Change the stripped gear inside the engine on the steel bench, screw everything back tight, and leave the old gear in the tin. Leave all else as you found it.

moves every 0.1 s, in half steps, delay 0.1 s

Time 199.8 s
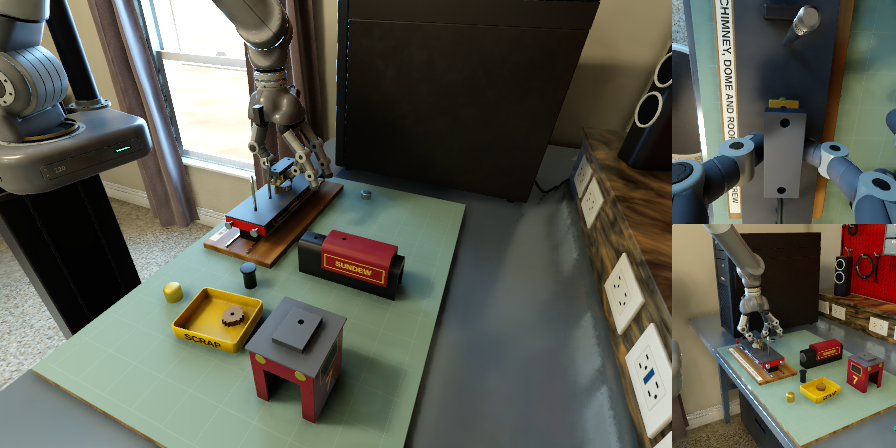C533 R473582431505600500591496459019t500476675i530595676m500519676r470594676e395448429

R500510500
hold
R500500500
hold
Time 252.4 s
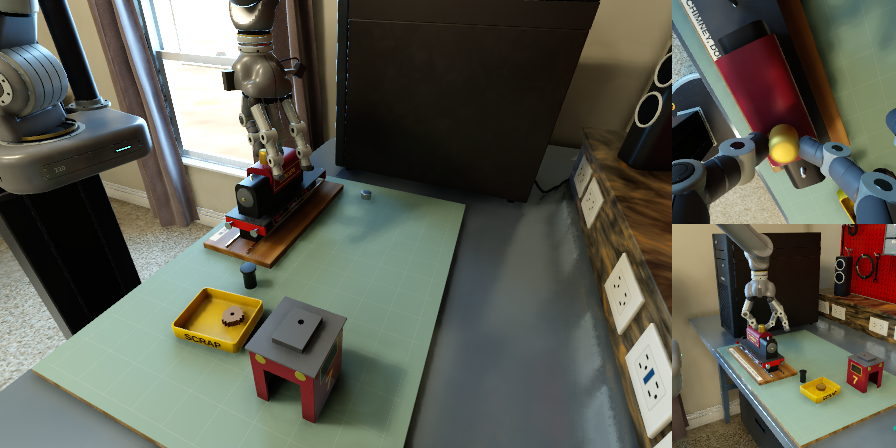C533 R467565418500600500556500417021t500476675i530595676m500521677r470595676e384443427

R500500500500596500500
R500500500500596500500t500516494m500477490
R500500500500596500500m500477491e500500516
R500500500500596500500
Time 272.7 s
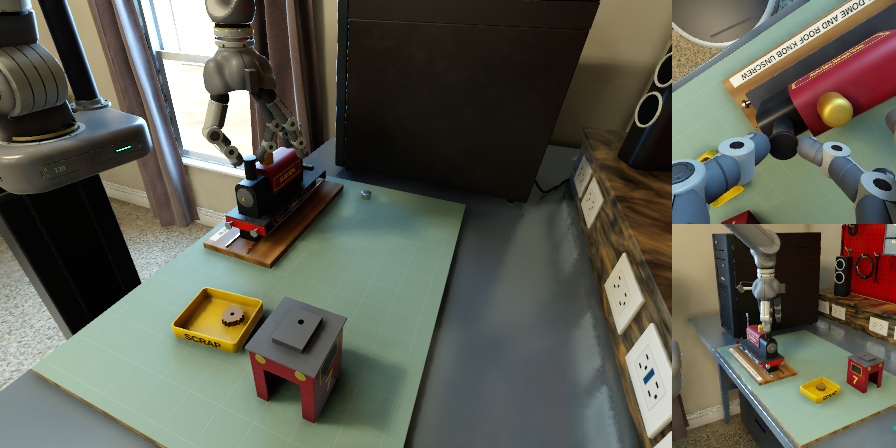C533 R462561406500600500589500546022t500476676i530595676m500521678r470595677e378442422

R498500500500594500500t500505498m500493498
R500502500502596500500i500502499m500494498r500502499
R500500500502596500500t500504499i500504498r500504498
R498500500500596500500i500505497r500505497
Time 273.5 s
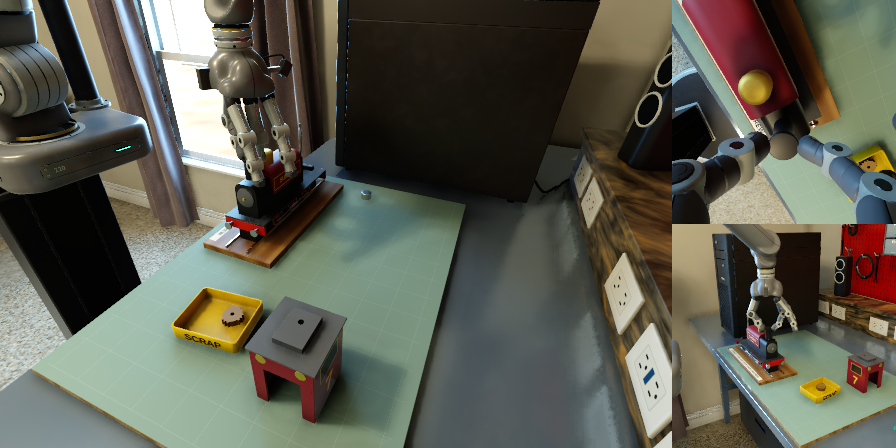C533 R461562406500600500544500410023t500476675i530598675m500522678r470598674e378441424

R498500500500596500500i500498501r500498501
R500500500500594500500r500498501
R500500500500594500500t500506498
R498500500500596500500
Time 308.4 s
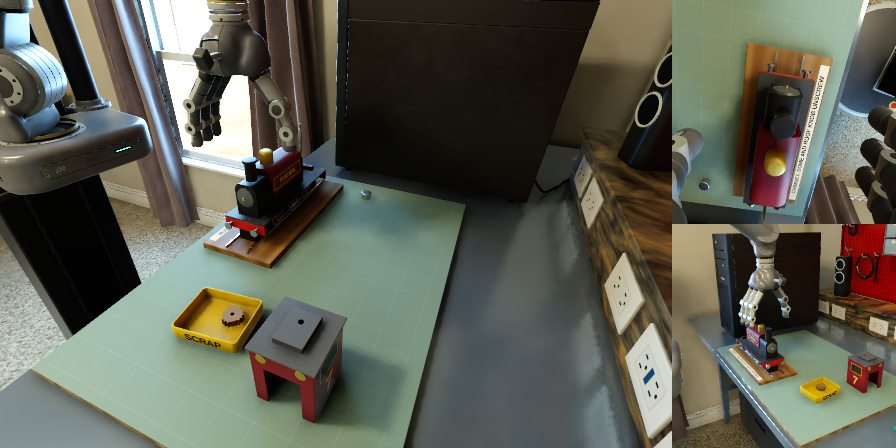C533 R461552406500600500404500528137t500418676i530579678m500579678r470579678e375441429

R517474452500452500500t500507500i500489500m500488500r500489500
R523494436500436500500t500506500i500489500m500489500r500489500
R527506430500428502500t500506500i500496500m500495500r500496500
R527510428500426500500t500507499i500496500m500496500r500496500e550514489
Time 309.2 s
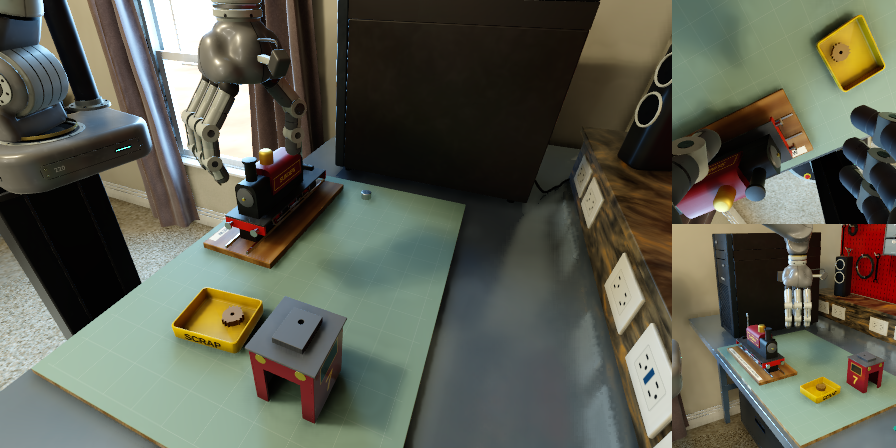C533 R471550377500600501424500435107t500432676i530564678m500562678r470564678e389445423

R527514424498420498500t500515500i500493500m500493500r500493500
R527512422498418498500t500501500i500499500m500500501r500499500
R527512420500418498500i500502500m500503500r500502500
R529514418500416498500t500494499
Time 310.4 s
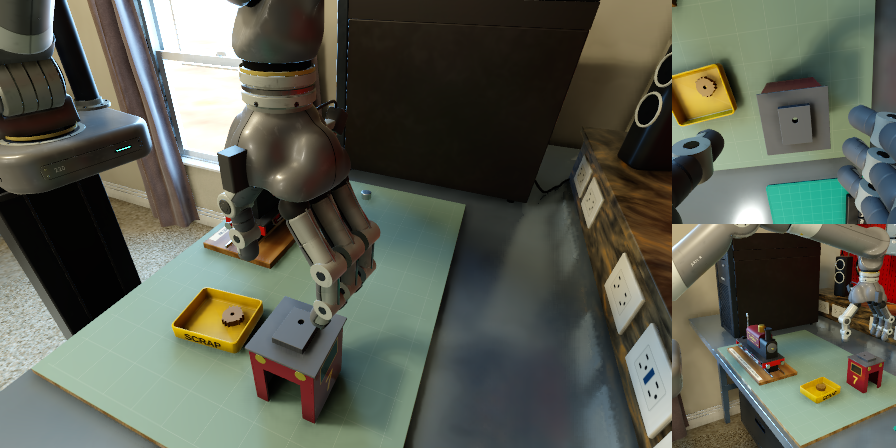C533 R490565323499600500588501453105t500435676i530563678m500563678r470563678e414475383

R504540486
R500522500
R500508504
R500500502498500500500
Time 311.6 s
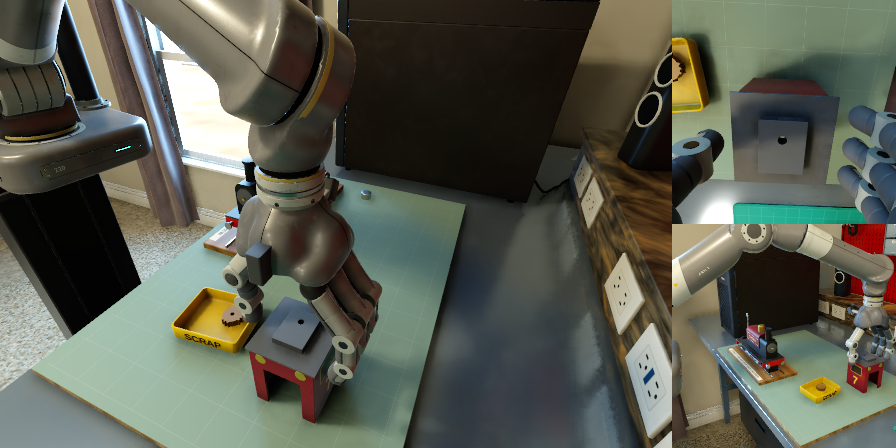C533 R490582321499600500591501459105t500435676i530563678m500563678r470563678e417481380

R500528500
R498522500
R500514498
R500504500
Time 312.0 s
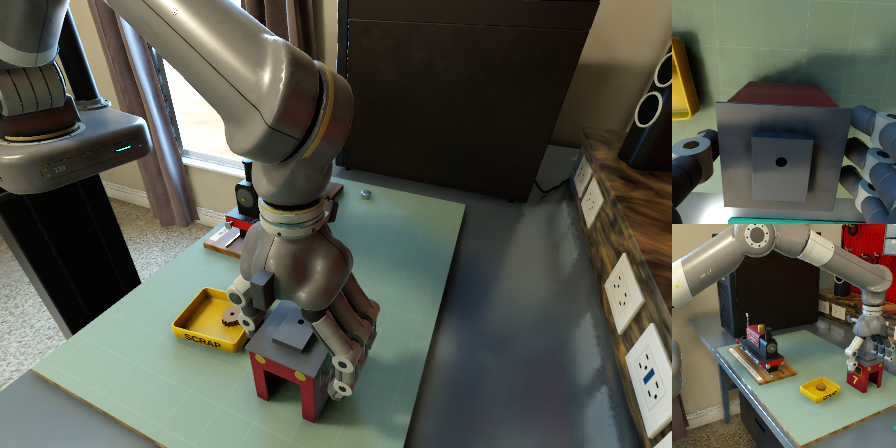C533 R490588321500600500591500459105t500435676i530563678m500563678r470563678e418484379

hold
hold
Rt500505500i500499500m500499500r500499500
Rt500513500i500491500m500490500r500490500
Rt500514500i500489500m500488500r500489500
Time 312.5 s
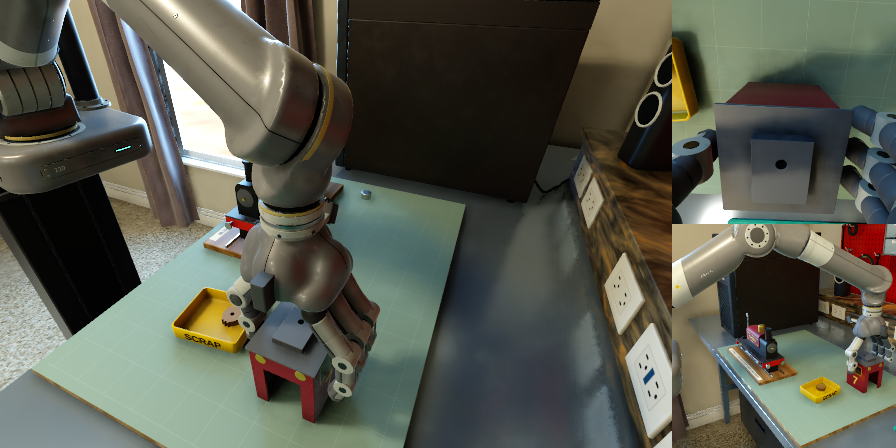C533 R490588321500600500591500459104t500435676i530563678m500563678r470563678e418484378

Rt500509500i500489500m500488500r500488500
Rt500493500i500495500m500495500r500495500
Ri500495500m500496500r500495500
Rt500499500i500498500r500497500
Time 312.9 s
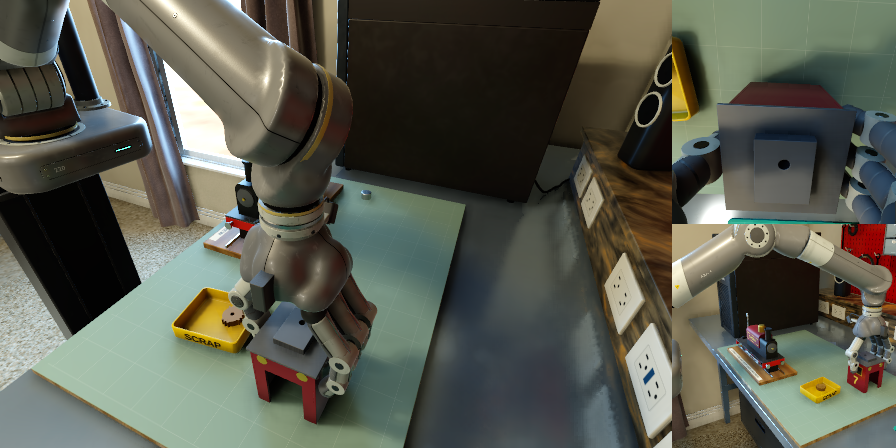C533 R490588321500600500591500459083t500445676i530552678m500551678r470552678e418484378

Rt500516499i500491499m500490499r500491499
Rt500528497i500487498m500486498r500486498
Rt500526497i500487498m500486498r500487498
Rt500526496i500485498m500483498r500484498
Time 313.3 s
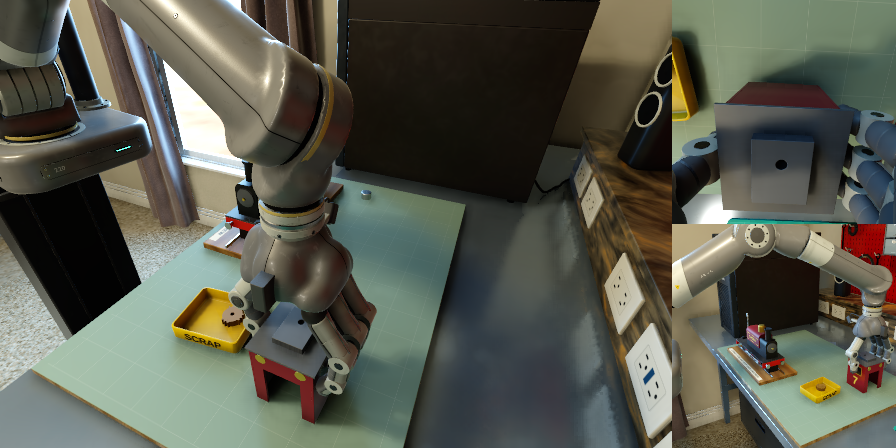C533 R490588321500600500591500459079t500446676i530548678m500548678r470548678e418484378

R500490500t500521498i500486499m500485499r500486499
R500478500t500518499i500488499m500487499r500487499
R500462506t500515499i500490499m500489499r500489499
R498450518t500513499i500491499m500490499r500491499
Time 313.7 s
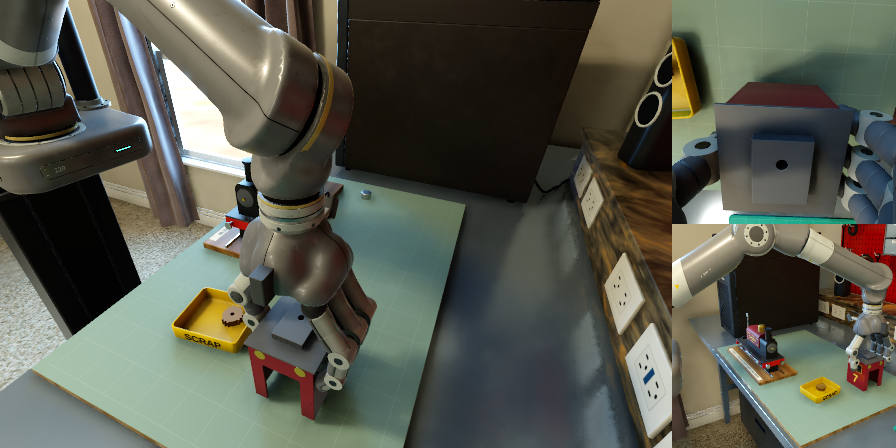C533 R490585321500600500591500459079t500445676i530547678m500547678r470547678e418483379

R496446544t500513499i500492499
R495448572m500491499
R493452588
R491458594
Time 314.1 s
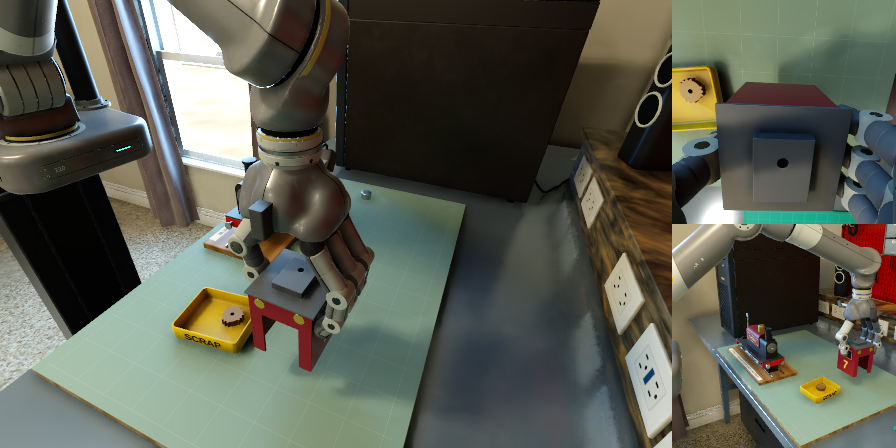C533 R490574333500600500591500459079t500445676i530547678m500547678r470547678e414474385

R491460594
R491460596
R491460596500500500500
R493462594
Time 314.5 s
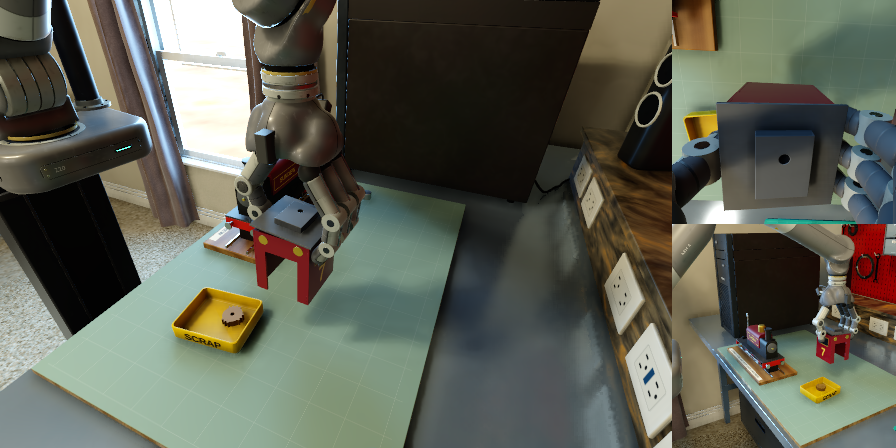C533 R488565354500600499591499459079t500445676i530547678m500547678r470547678e408461398

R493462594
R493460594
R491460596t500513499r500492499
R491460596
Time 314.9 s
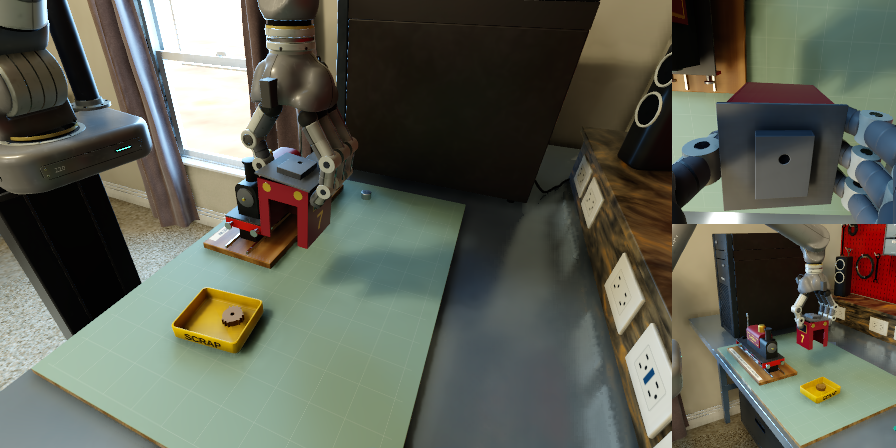C533 R487557376501600499591499459079t500445676i530547678m500547678r470547678e401453408

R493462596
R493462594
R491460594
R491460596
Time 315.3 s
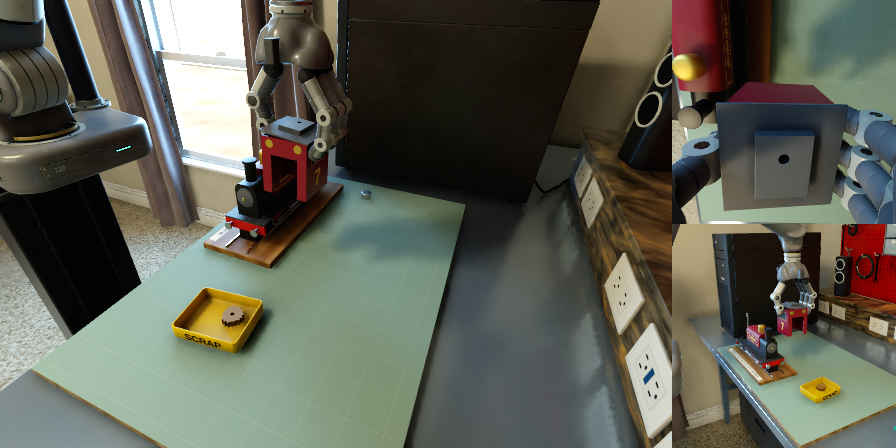C533 R485549397501600499591499459079t500445676i530547678m500547678r470547678e394448417

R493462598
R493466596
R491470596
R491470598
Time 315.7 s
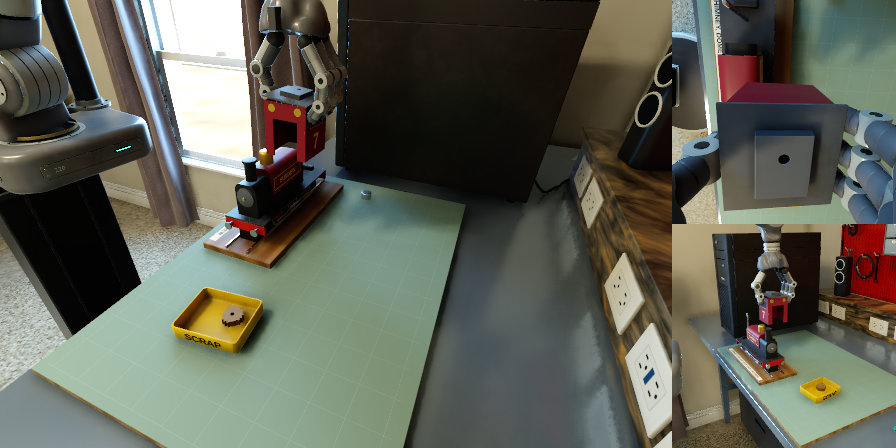C533 R484541419500600499591499459079t500445676i530547678m500547678r470547678e389445424

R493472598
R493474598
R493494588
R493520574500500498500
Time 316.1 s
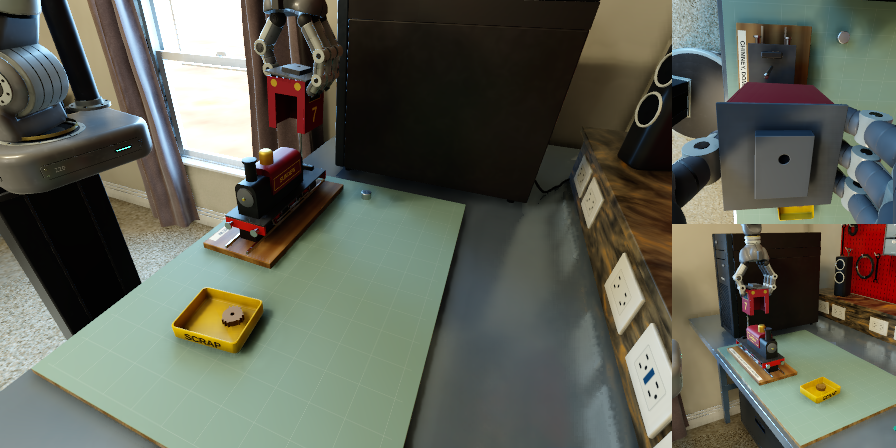C533 R482535441500600499591499459079t500445676i530547678m500547678r470547678e386444429

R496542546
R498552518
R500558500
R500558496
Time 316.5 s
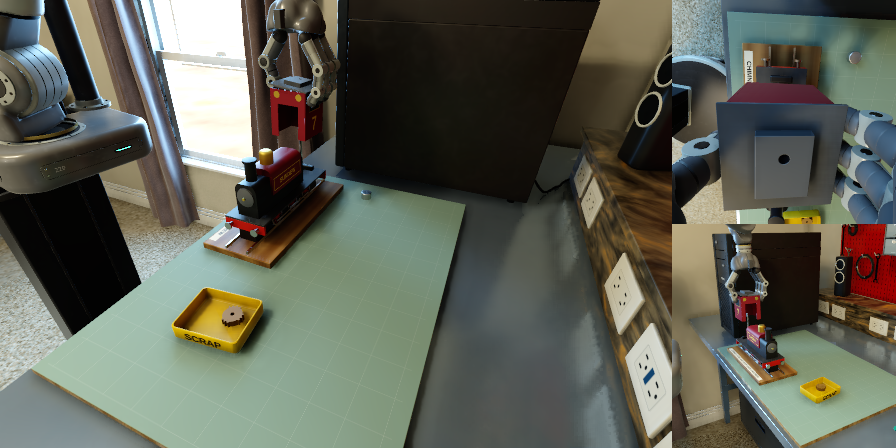C533 R482545449501600499591499459079t500445676i530547678m500547678r470547678e389445431

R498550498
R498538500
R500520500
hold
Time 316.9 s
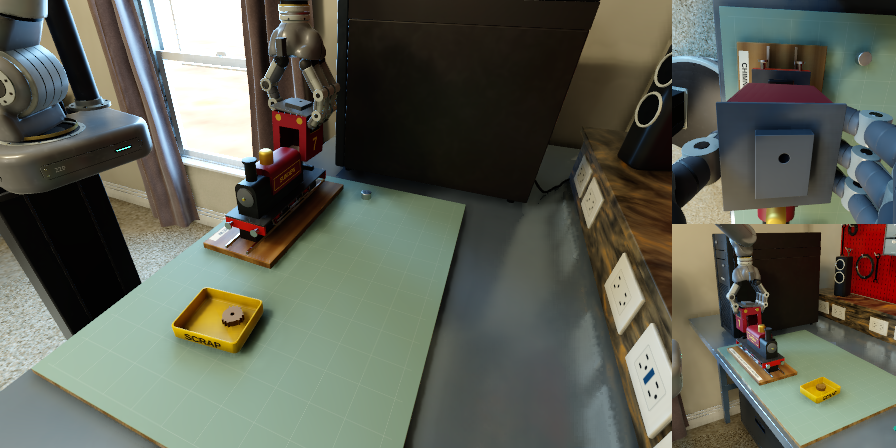C533 R482556449501600499591499459079t500445676i530547678m500547678r470547678e392446431

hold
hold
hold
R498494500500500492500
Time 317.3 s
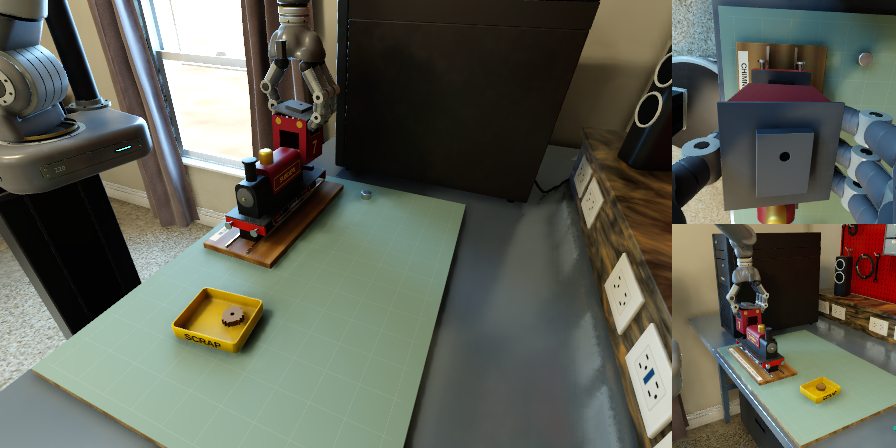C533 R482556449501600499591498459079t500445676i530547678m500547678r470547678e392446431

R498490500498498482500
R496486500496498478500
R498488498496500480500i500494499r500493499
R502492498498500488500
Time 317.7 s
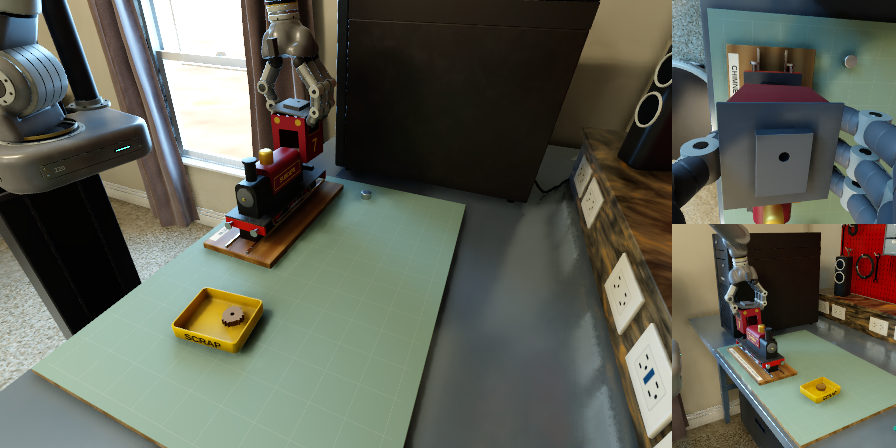C533 R481555449513599497590487459079t500444675i530547678m500546678r470546678e386444431

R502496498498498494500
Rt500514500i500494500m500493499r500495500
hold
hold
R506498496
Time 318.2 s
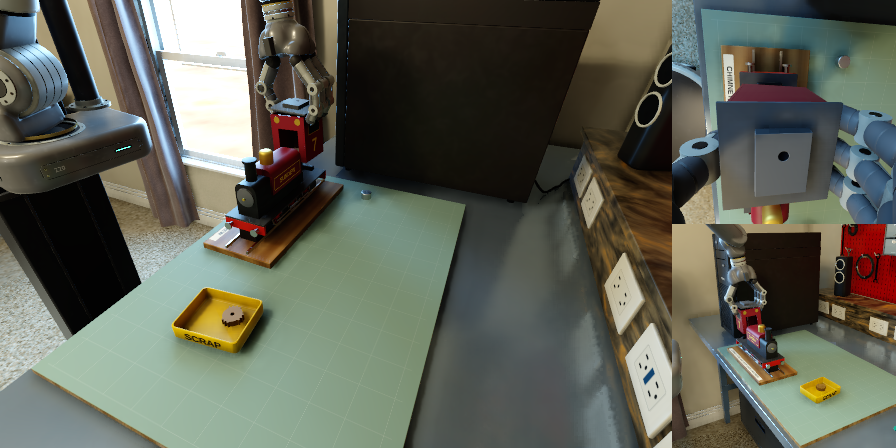C533 R481554449516599496590484459080t500443675i530547678m500546678r470545678e383443432

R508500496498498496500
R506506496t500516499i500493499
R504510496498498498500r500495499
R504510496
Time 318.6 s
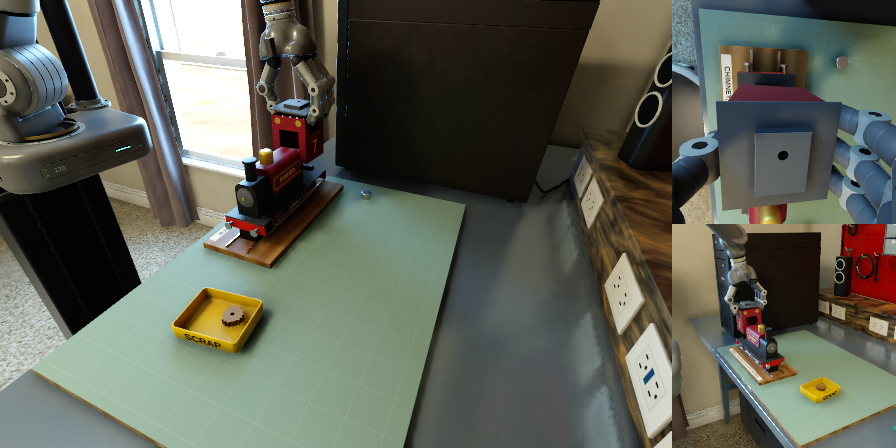C533 R482555449516599496590484460080t500443675i530547678m500546678r470545678e384443432

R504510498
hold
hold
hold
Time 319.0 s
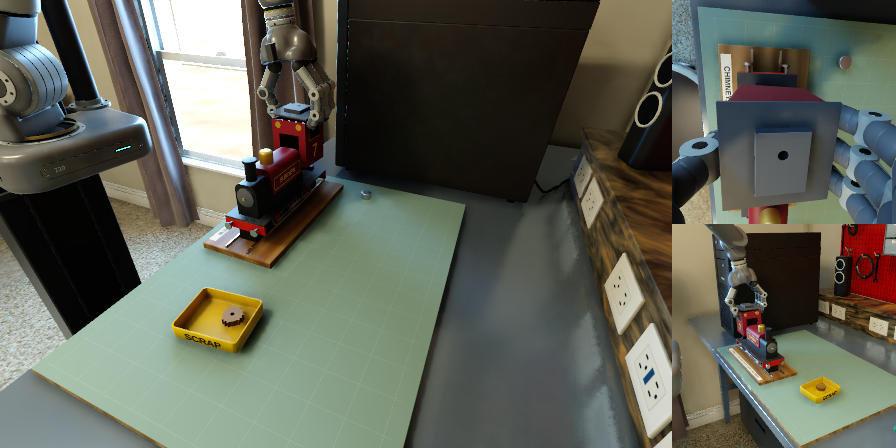C533 R482557449516599496590484460080t500443675i530547678m500546678r470545678e385443432

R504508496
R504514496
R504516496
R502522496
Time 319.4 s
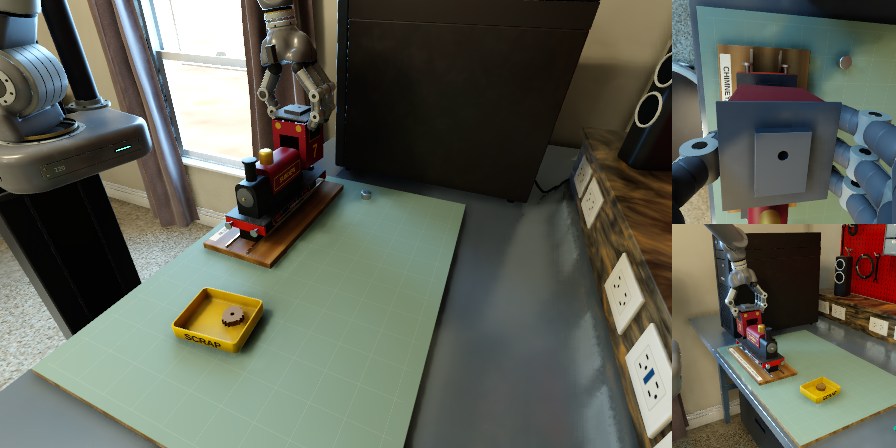C533 R482557449516599496590484460080t500443675i530547678m500546678r470545678e385444432

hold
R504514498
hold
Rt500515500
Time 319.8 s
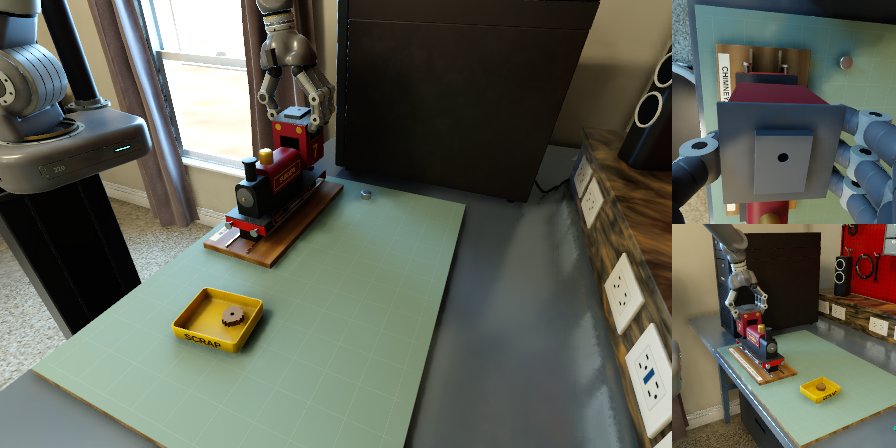C533 R482559449517599496590483460080t500443675i530547678m500546678r470545678e386444432

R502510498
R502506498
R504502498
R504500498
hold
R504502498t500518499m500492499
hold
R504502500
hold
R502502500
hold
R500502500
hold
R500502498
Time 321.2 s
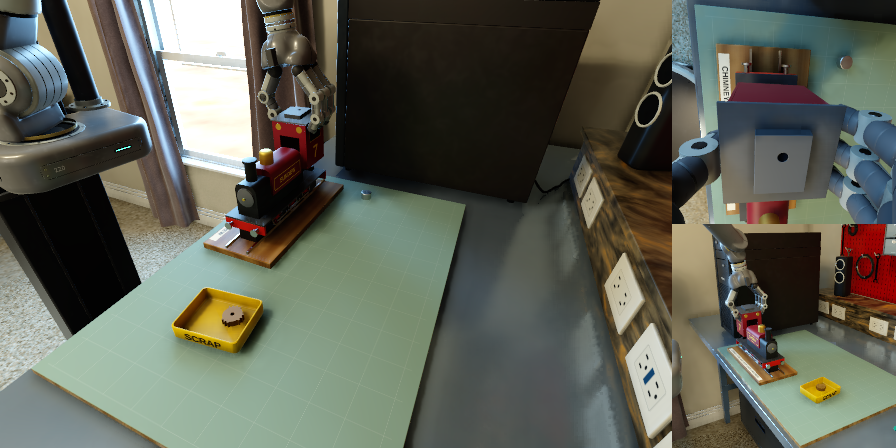C533 R482559449516599496590483460080t500443675i530547678m500546678r470545678e386444432

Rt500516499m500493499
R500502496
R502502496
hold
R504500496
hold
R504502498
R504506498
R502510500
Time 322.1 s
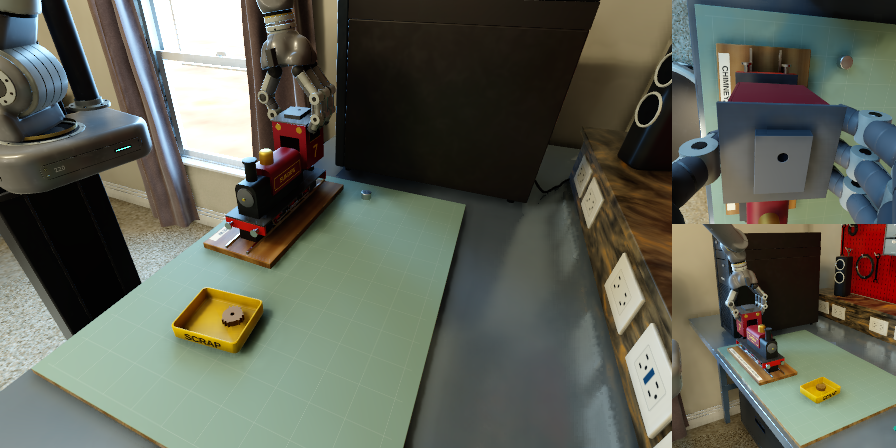C533 R482559449516599496590483460080t500443675i530547678m500546678r470545678e386444432

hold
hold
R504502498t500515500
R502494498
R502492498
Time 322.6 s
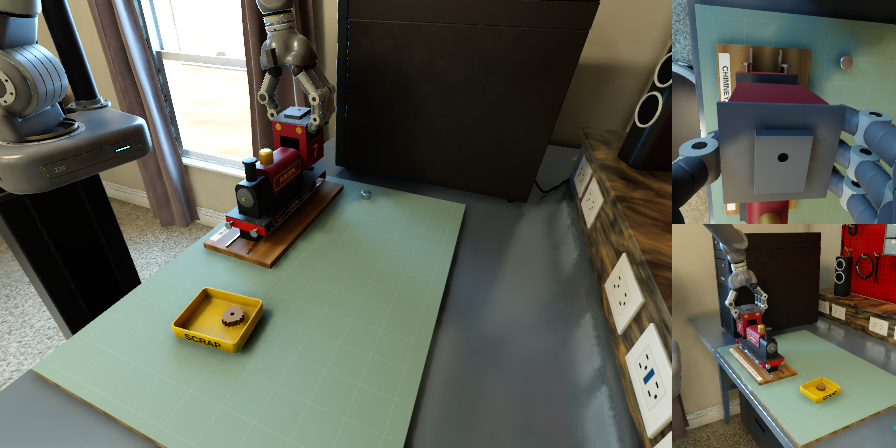C533 R482559449516599496590484460080t500443675i530547678m500546678r470545678e386444432

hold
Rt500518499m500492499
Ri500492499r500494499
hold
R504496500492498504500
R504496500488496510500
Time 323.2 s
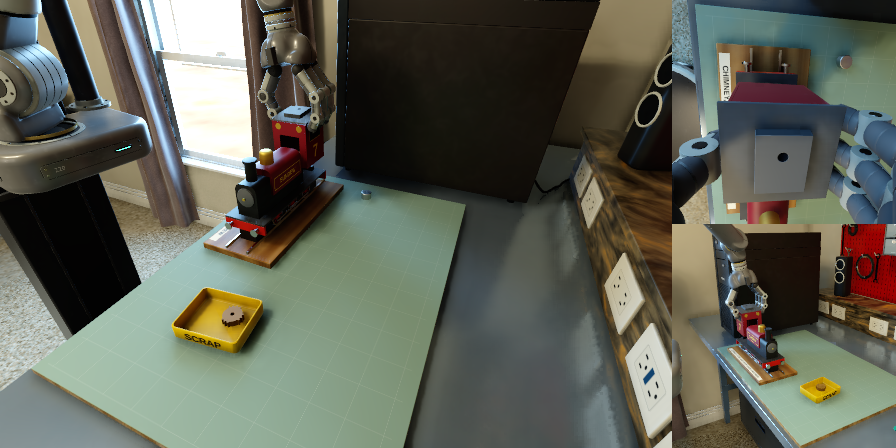C533 R482558449516599496590483460080t500443675i530547678m500546678r470545678e385444432

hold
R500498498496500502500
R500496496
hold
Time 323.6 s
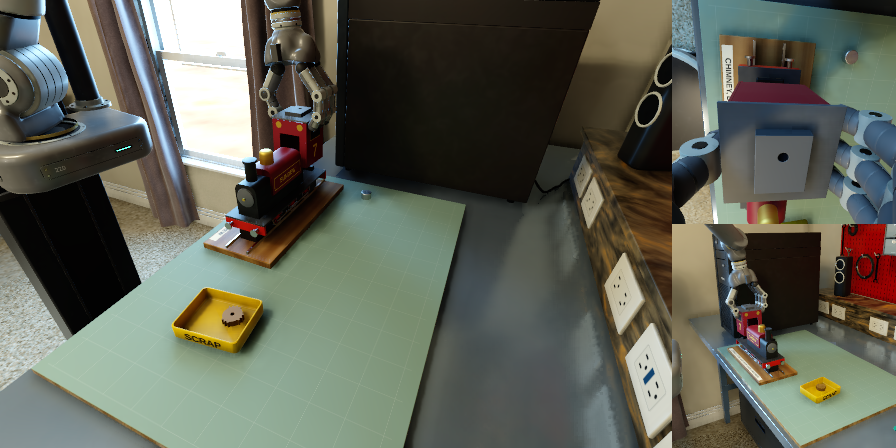C533 R482558449511599491592486462080t500443675i530547678m500546678r470545678e389445433

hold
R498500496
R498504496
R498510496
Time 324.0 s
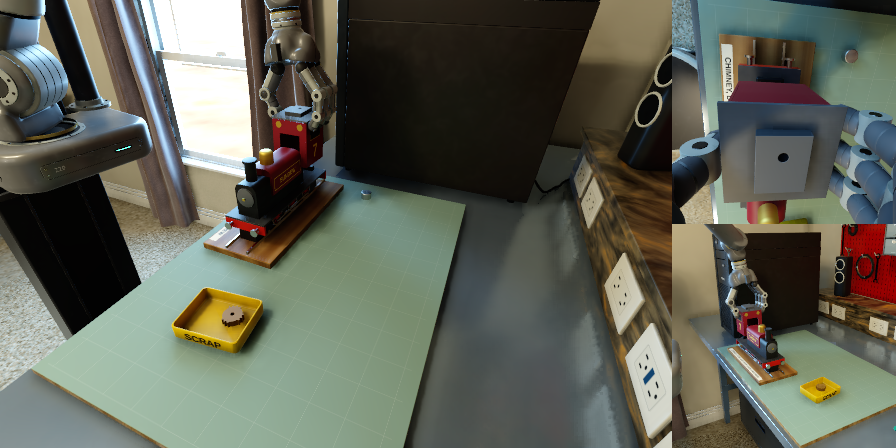C533 R482558449511599491592486462080t500443675i530547678m500546678r470545678e389445433

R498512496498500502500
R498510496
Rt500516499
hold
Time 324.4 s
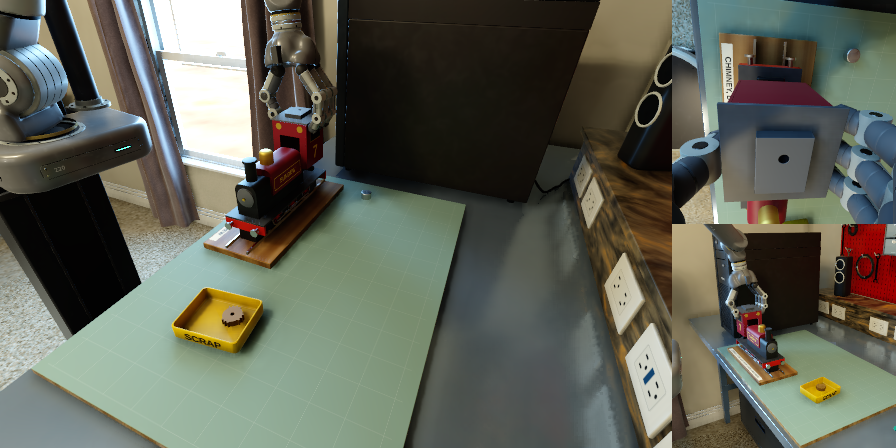C533 R482559449511599490592486462079t500443675i530547678m500546678r470546678e389445433

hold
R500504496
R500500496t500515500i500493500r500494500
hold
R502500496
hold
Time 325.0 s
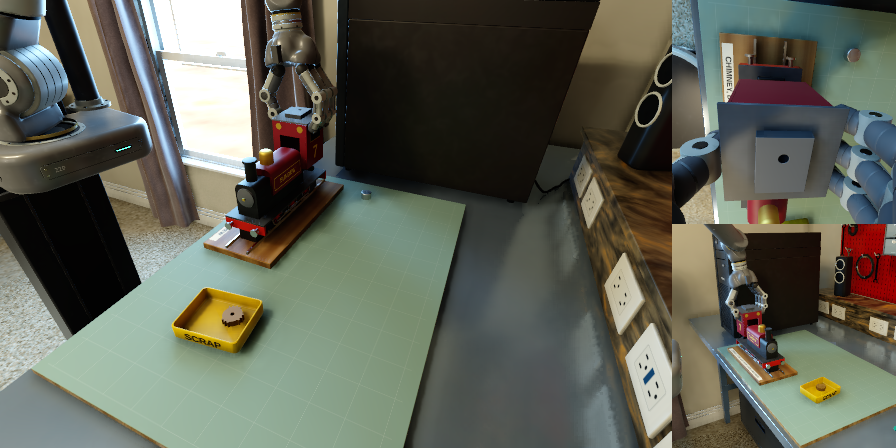C533 R482559449510599490592487462080t500443676i530547678m500546678r470546678e389445433

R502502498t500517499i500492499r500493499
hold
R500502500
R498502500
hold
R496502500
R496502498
